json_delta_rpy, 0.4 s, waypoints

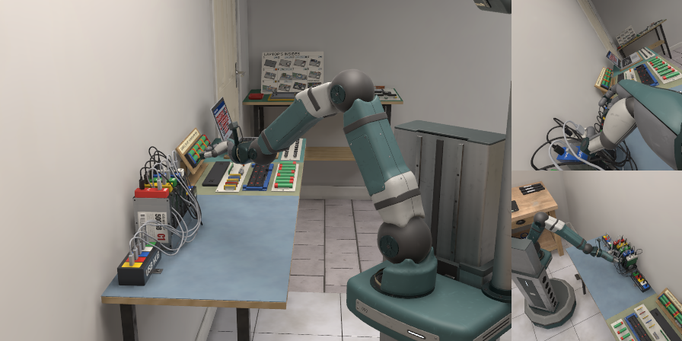R 92 -686 228, 59 -77 -24, -80 -60 -5, 31, tips 16 15 108, 16 79 109, 7 44 74. Base. Camera 1084 701 681, -63 -72 -29, -75 66 -2

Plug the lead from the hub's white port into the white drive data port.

{"arm": {"position": {"x": -16.1, "y": 36.3, "z": 13.2}, "rotation": {"roll": 5.4, "pitch": 16.2, "yaw": 3.5}, "thumb": {"thumb_x": 0.0, "thumb_y": -0.7, "thumb_z": 0.0}, "index": {"index_x": -0.1, "index_y": 0.3, "index_z": 0.0}, "middle": {"middle_x": 0.0, "middle_y": 0.0, "middle_z": 0.3}}}
